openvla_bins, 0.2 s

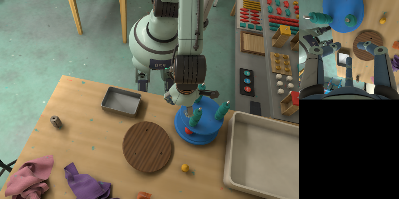R 116 14 790, 7 36 93, -64 73 -24, 47, tips 0 -31 146, 28 16 146, -27 15 146. Base. Camera 962, 6 -52 -85

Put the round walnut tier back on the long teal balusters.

93 135 139 150 166 146 85 128 128 128 128 128 128 128 128 128 128 128 128
